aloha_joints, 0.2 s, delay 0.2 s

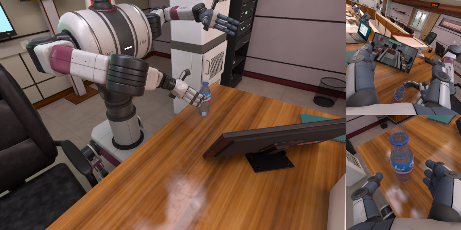R joints 99 -5 61 120 12 60 13, 376 221 128, 44 70 -56, 85 -53 0, 95, tips 0 -57 145, 23 55 146, 0 55 146, -23 55 147. L joints 100 130 96 141 -18 -25 38, 394 362 422, 82 -56 -7, -53 -81 26, 126, tips 0 76 145, 23 -74 147, 0 -74 147, -23 -74 147. Torso joints 187. Camera 804 -448 611, -52 60 -61, 77 64 -4
[1.744, 2.267, 1.673, 2.457, -0.307, -0.442, 0.668, 1.00, 0.000, 0.076, 0.145, 0.023, -0.074, 0.147, 0.000, -0.074, 0.147, -0.023, -0.074, 0.147, 1.734, -0.091, 1.067, 2.093, 0.215, 1.046, 0.219, 0.75, 0.000, -0.057, 0.145, 0.023, 0.055, 0.146, 0.000, 0.055, 0.146, -0.023, 0.055, 0.147, 0.187]

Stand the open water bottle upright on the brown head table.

[1.743, 2.267, 1.674, 2.457, -0.308, -0.442, 0.669, 1.00, 0.000, 0.076, 0.145, 0.023, -0.074, 0.147, 0.000, -0.074, 0.147, -0.023, -0.074, 0.147, 1.798, -0.018, 1.092, 2.286, 0.238, 1.143, 0.238, 0.76, 0.000, -0.058, 0.144, 0.023, 0.055, 0.146, 0.000, 0.055, 0.146, -0.023, 0.055, 0.146, 0.187]
